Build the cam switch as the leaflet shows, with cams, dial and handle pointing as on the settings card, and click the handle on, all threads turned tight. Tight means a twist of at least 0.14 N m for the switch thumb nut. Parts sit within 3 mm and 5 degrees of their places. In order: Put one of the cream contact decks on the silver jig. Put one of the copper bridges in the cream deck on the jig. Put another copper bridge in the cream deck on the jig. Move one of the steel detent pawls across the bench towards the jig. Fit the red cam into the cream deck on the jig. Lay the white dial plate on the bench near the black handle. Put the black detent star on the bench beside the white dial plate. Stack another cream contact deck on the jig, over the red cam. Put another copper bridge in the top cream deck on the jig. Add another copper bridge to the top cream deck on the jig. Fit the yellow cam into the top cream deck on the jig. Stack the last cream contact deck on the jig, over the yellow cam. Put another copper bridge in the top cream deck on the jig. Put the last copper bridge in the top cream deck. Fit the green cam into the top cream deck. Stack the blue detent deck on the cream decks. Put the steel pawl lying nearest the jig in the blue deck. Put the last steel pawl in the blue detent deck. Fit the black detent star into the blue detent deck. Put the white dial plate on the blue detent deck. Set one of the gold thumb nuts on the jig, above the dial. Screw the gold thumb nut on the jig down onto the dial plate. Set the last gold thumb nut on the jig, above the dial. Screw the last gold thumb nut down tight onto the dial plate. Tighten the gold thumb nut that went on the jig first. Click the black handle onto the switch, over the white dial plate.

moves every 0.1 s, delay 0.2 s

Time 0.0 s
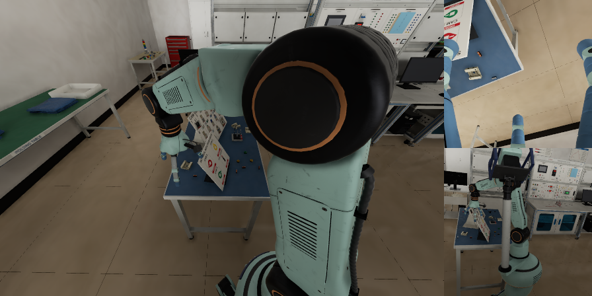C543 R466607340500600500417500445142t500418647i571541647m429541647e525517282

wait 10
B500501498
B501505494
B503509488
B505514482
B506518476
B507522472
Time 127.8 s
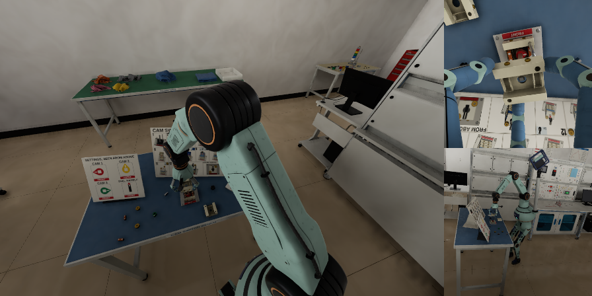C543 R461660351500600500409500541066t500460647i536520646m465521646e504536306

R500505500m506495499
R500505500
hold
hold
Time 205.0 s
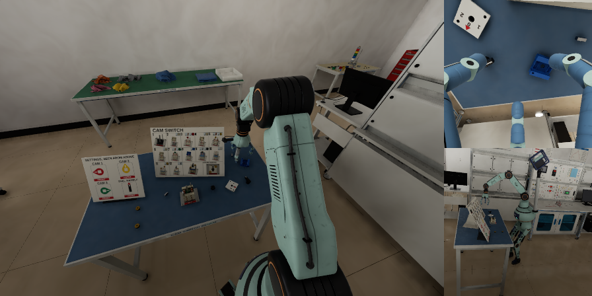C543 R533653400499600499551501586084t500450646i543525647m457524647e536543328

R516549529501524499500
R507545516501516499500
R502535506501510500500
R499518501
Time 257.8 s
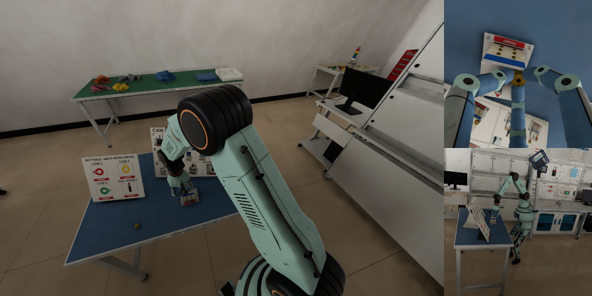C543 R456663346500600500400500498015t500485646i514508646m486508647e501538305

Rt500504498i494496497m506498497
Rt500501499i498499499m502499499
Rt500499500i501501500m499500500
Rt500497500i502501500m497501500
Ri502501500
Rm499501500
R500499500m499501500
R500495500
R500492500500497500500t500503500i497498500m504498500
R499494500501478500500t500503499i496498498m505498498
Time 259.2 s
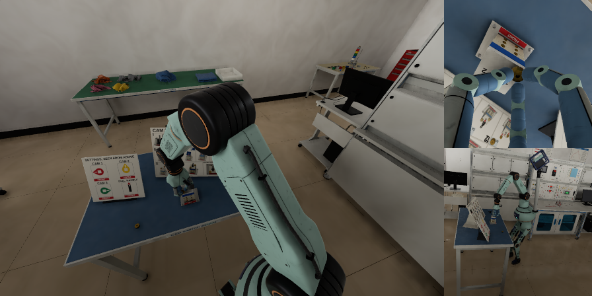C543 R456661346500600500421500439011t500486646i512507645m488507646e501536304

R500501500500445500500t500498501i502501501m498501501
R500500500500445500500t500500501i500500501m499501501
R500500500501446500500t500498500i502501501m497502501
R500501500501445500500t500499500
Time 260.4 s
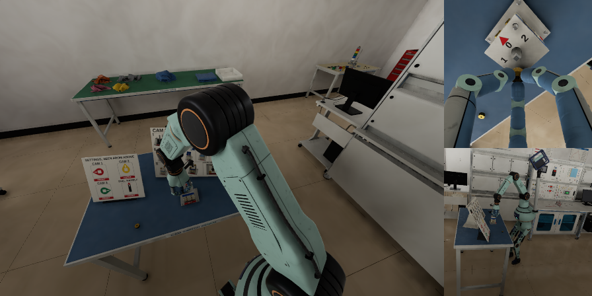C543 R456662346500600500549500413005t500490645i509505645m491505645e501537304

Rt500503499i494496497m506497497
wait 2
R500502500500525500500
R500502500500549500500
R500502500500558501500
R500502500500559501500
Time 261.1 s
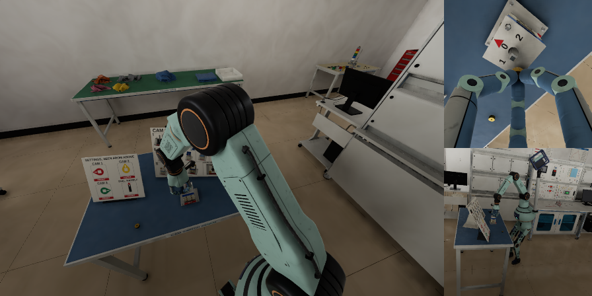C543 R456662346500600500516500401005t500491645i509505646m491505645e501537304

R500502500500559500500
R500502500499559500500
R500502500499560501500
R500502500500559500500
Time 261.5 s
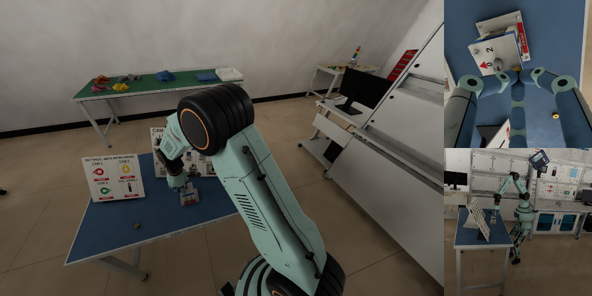C543 R456662346500600500426500432005t500491645i509505646m491505645e501537304

R501502500500559500500
R501502500500560501500
R501502500500560501500
R501502500499559500500
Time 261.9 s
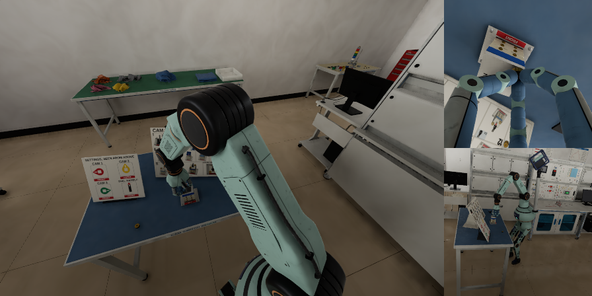C543 R456662346500600501401500513005t500491645i509506646m491506646e501537304

R501502500499560500500
R501502500500560500500
R501502500500560500500
R501502499500560501500
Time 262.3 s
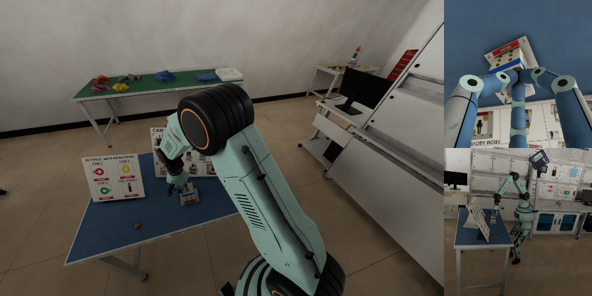C543 R456662346500600500438500579005t500491645i510505646m491506646e501537304

R501502499500560501500
R500502499499560500500
R500502499499559500500
R500502499500560500500
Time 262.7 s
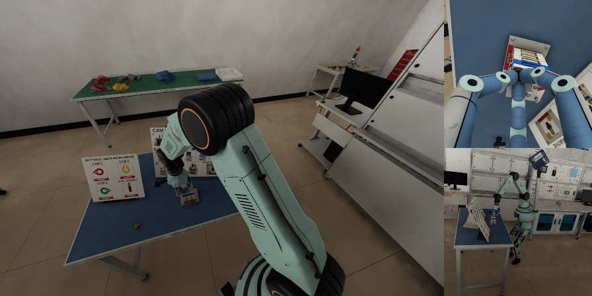C543 R456662346500600500531500595005t500491645i510506646m491506646e501537304

R500502499500560500500
R500502499500561500500
R500502500500560500500
R500502500500559501500
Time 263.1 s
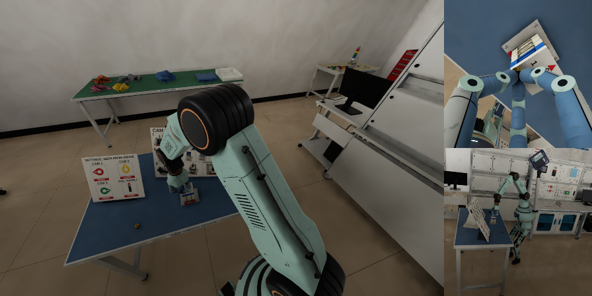C543 R456662346500600501593500536005t500491645i510505646m491506645e501537304

R500502499500560501500
R500502500499555500500
R500500500499534500500t500501500i495498498m503497498
R500499500500510500500t500498501i499500500m500499500
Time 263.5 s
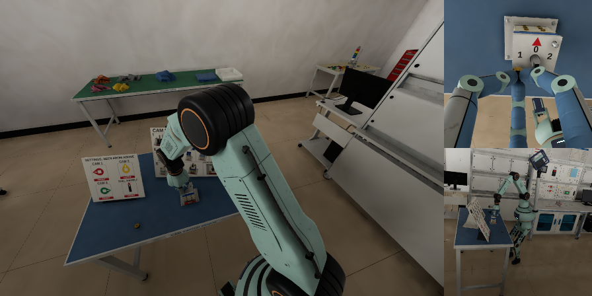C543 R456662346500600500593500463005t500491645i510505646m491506645e501537304

R500499500500479500500t500496501i502502501m497501501
R499499500500454500500t500495501i503502501m497502501
R499499500500443500500
R500500500500440500500
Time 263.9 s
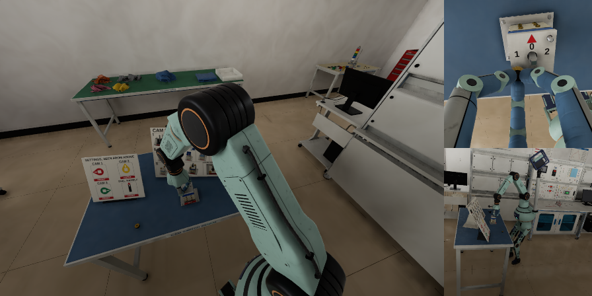C543 R456661346500600500600500497010t500487646i511506647m489506646e501537304

R500500500501440500500
R500500500501442500500
R500500500500441499500
R501500500500441499500
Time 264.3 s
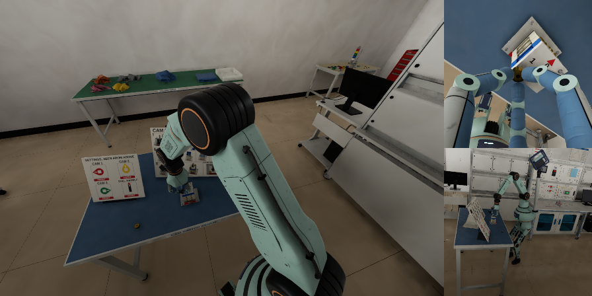C543 R456661346500600501573500569013t500486646i512507647m488507646e501536304

R500500500500441500500
R500500500500441500500
R500500500500441499500
R500500500500441499500
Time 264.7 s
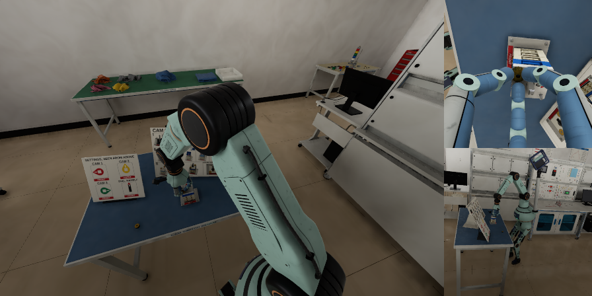C543 R456661346500600501491499600013t500486646i512507647m488507646e501536304

R500501500500440500500
R500501500500442500500
R500500500500442499500
R500500500500441499500
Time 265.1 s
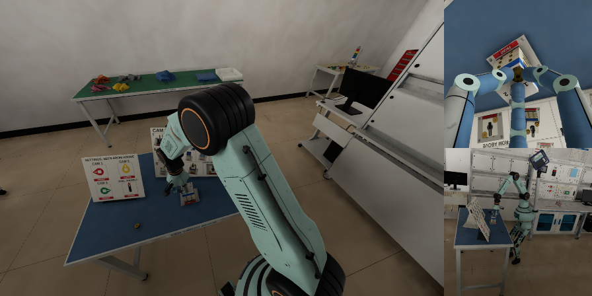C543 R456661346500600500411500546013t500486646i512507647m488507646e501537304

R500500500500441500500
R500500500500441500500
R500500500500441500500
R500500500501442499500
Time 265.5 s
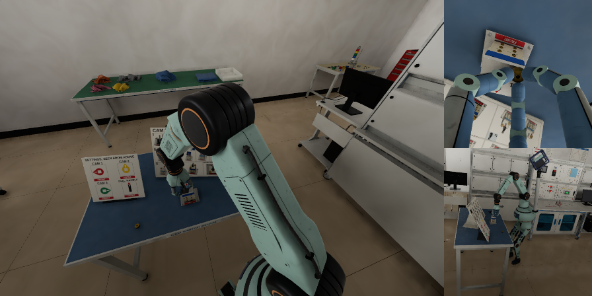C543 R456661346500600500408500460013t500486646i512507647m488507646e501537304

R500500500501440499500
R500500500500441500500
R500500500500441500500
R500500500500441500500t500499500i501501500m498501500
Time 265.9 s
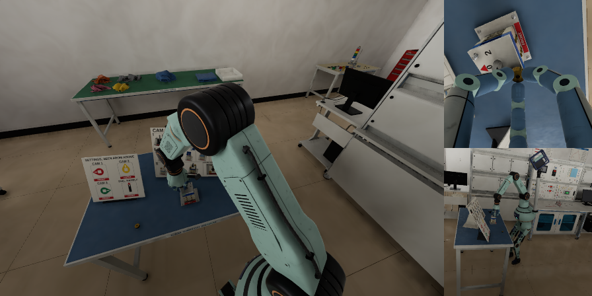C543 R456661346500600500474500403013t500486646i512507647m488507646e501537304

R500502500500441499500
R500503500500445499500t500505500i495497500m504497500
R500502500500465500500t500505500i495497500m504497500
Rt500499500i497498500
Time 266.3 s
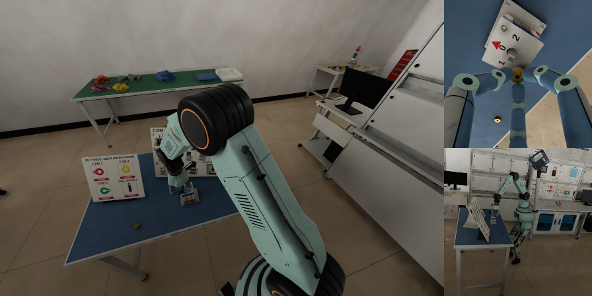C543 R456662346500600500553500415012t500486647i512507647m488507647e501537304

Rt500502499i496497497m503498498
Rt500505496i493495494m508497495
Rt500507497i493495495m507498496
Ri495496497
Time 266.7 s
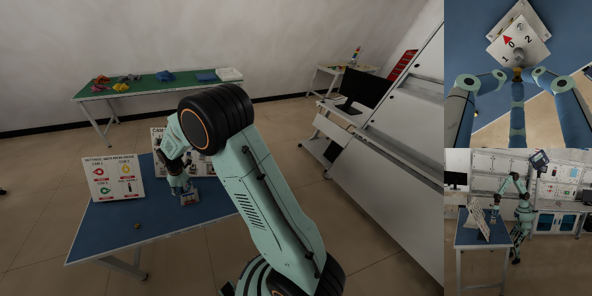C543 R456662346500600500557500418007t500488646i509505646m489505646e501537304

Ri494497497m506497497
R500502500500500500500t500503499i493496497
hold
hold
R499502500500525500500
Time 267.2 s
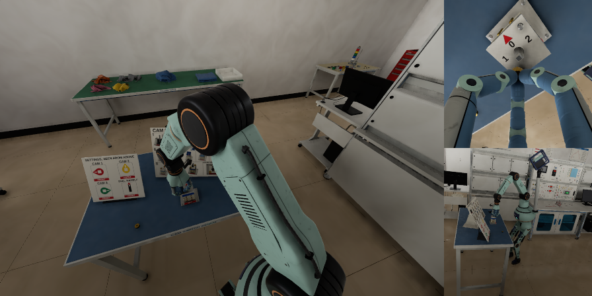C543 R456662346500600500557500418005t500490645i509505645m490505645e501537304

R499502500500550500500
R500502500500560501500
R500502500500560501500
R500502501500560500500
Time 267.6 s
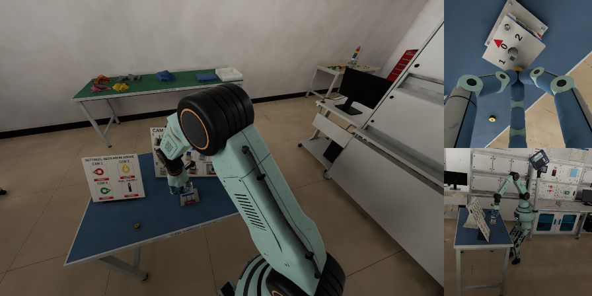C543 R456662346500600500514500401005t500490645i509505646m490505646e501537304

R500502501499561500500
R500502500499561501500
R500502500500561500500
R500502500500561500500
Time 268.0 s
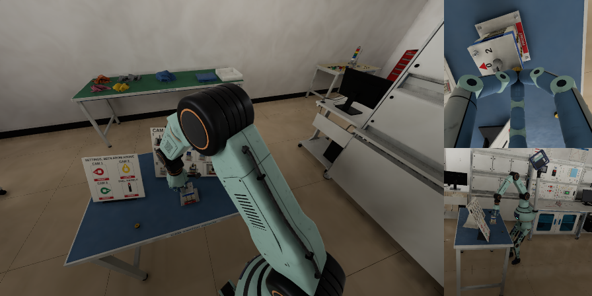C543 R456662346500600500424500435005t500490645i509505646m490505646e501537304

R501502500500561500500
R501502500500561501500
R501502500500561501500
R501502500499561500500
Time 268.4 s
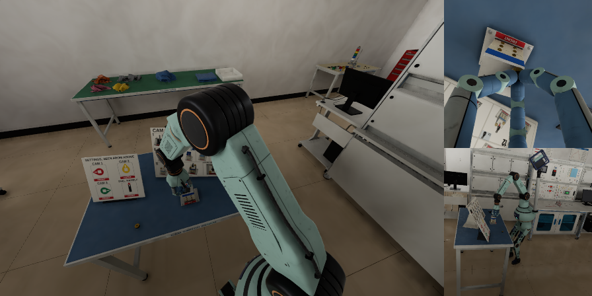C543 R456662346500600501402500519005t500490645i508505646m490505646e501537304

R501502500499560500500
R501502500500560500500
R501502499500561500500
R501502499500561500500
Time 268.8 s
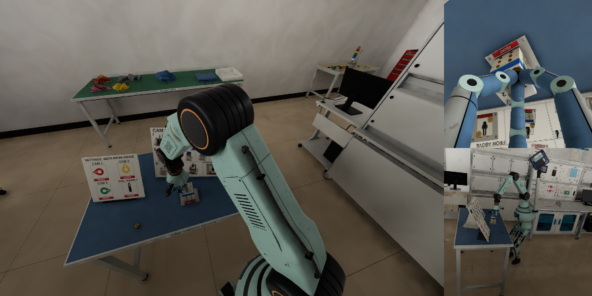C543 R456662346500600500453500588005t500491645i509505646m490505646e501537304

R501502499500560500500
R501502499500560501500
R501502499500561501500
R500502499499561500500
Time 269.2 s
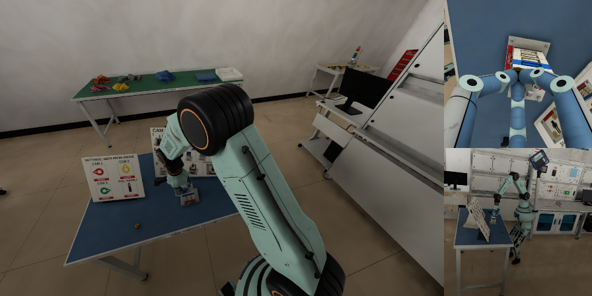C543 R456662346500600501529499596005t500491645i509505646m490505646e501537304

R500502499499561500500
R500502499500561500500
R500502499500561500500
R500502499499561501500
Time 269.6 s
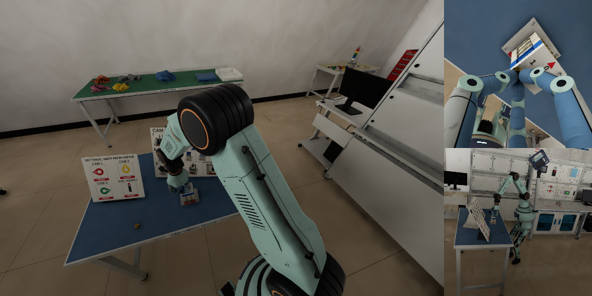C543 R456662346500600500593500537005t500490645i509505646m490505646e501537304

R500502499499557501500
R499500499500536500500t500501499i496498497m504498497
R499499500500509500500t500498501i500500499m501500500
R499499500500479500500t500496502i503502501m498502501
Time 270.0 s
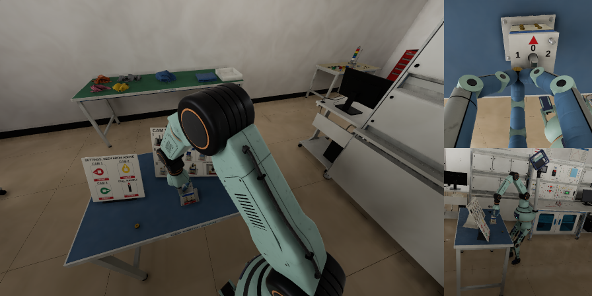C543 R456662346500600500590500457005t500490645i509505646m490505646e501537304

R500498500500454500500i503502501m497502501
R500499500500443499500t500497501i503502501
R500500500500441499500
R500501500500441500500
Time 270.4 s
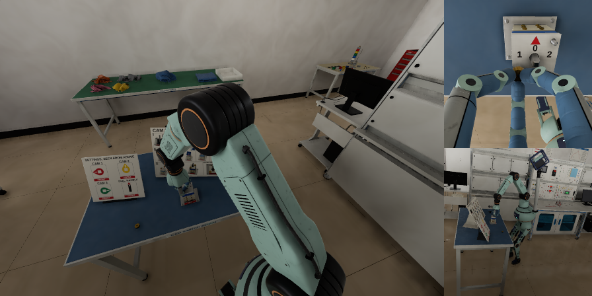C543 R456661346500600500600500497010t500487647i511506646m489507646e501537304

R500500500500441500500
R500500500500440500500
R500500500500442500500
R500500500500441500500
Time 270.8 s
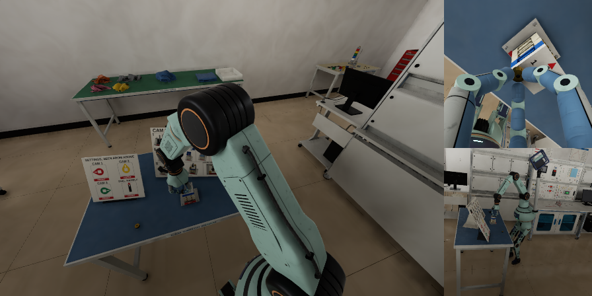C543 R456661346500600500564500577013t500486647i513507647m488507646e501537304

R500500500500441499500
R500500500500441499500
R500500500500441500500
R500500500500441500500
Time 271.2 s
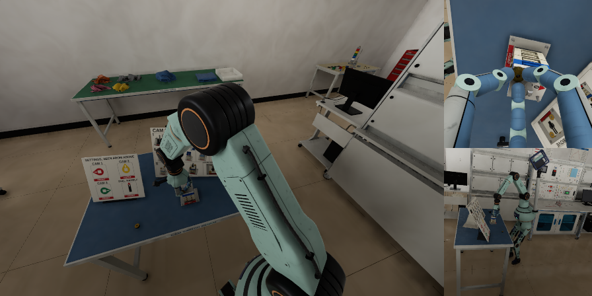C543 R456661346500600500481500598013t500486647i513507647m488507646e501537304

R500501500500442500500
R500501500500441499500
R500500500500441499500
R500500500500441500500
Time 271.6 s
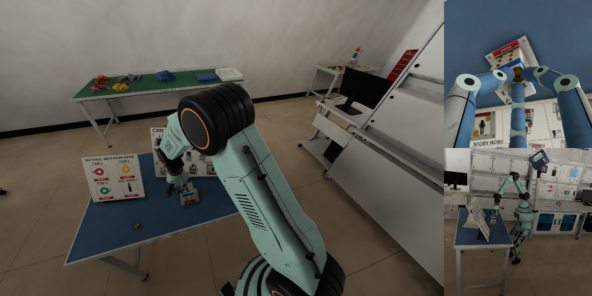C543 R456662346500600500407500536013t500486647i513507647m488507646e501537304

R500500500500440500500
R500500500500440500500
R500500500501441500500
R500500500501440500500
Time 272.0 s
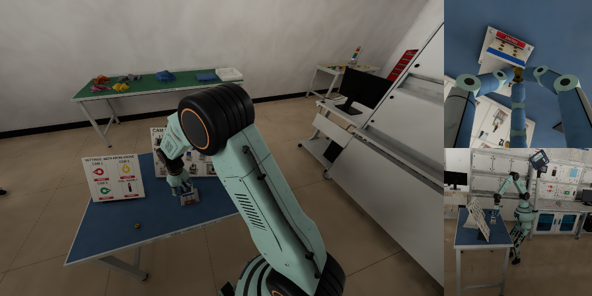C543 R456661346500600500413500451013t500486647i513507647m488507646e501537304

R500500500500441499500
R500500500500442499500
R500501500500441500500t500498500i501501500m499501500
R500502500500441500500
